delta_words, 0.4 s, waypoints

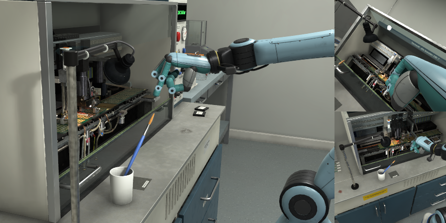R -17 239 1079, -60 80 -1, -80 -60 -1, 0, tips 25 52 96, 21 57 148, 7 52 89, -12 48 79, -27 46 71. Camera 1353, 1 26 96, 100 -3 0

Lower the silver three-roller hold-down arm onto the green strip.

R right 0 tipaway 0 open 17t496477543i500543504m499519539r499506531l500500519
